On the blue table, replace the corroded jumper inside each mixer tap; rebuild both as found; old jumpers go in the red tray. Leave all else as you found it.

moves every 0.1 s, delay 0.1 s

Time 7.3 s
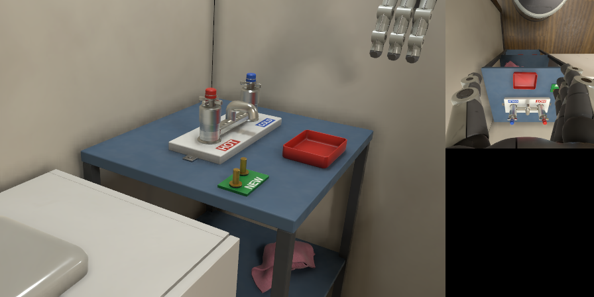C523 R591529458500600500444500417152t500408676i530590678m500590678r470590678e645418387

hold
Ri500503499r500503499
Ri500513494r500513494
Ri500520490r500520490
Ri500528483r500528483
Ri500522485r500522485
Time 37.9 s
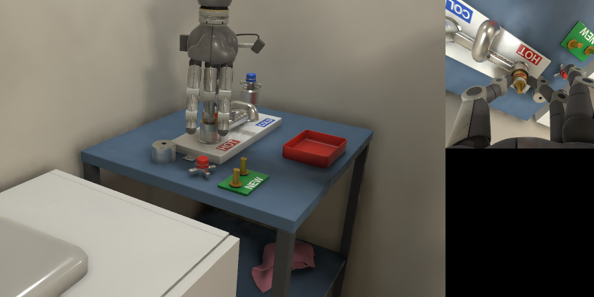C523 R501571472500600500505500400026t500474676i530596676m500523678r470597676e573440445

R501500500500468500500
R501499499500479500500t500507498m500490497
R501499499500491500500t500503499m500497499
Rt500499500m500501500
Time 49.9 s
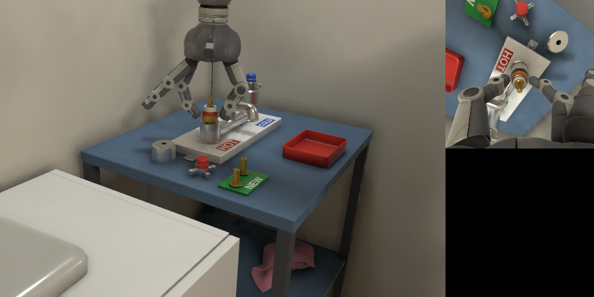C523 R500570473500600500402500519038t500468676i530625657m500530678r470625657e564438430

R501500500500549500500
R501500500500546500500
R500500500500541500500
R500500500500531500500
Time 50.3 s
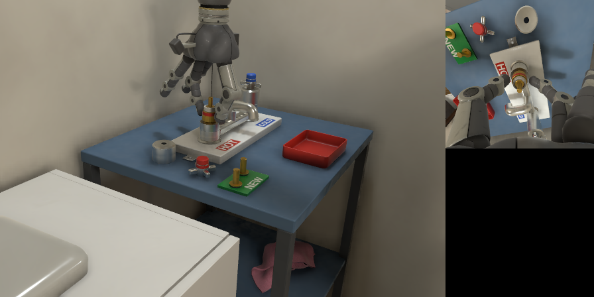C523 R501570473500600500435500576038t500468676i530625657m500530678r470625657e560438424

R500500500500521500500
R501500500500511500500
R500500500
hold
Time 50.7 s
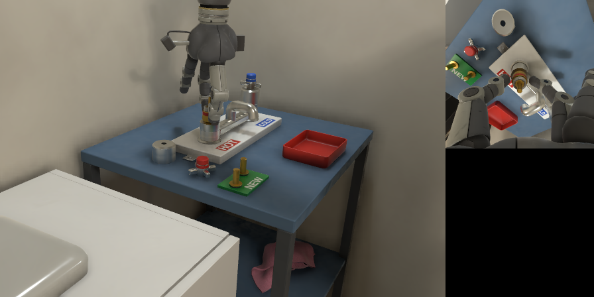C523 R501570472500600500473500596038t500468676i530625657m500530678r470625657e558439421

hold
R500500500500499500500t500505500m500496500
R500500500500498500500
R501500500500498500500t500506500m500496500
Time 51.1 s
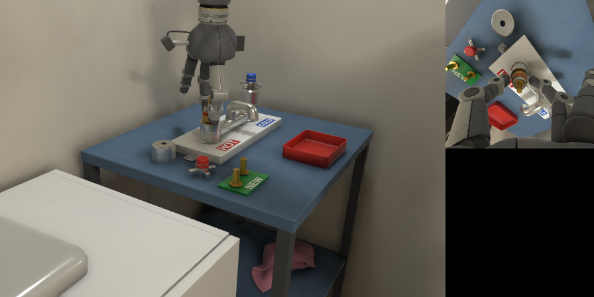C523 R500570473500600500473500596035t500470676i530625657m500528678r470625657e558439421

R501500500500498500500t500506500m500496500
R500500500500497500500t500501500m500496500
R500500501500494500500t500501500m500499500
R500500501500485500500t500505498i500498502m500494498r500499501
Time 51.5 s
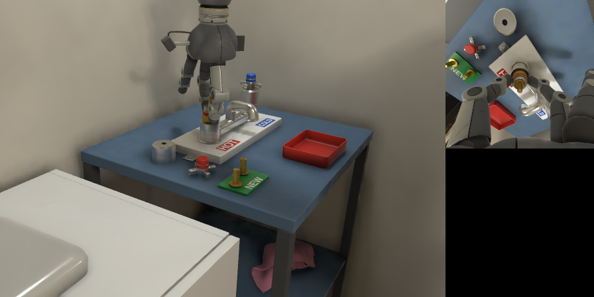C523 R501570472500600500468500595029t500473676i530625657m500525678r470625657e558438421

R500500500500475500500t500509497i500493506m500489496r500495505
R500499500500464500500t500511496m500486495r500491508
R500499500500454500500i500492506m500487496
R500499500500450500500t500510497i500492506r500492506
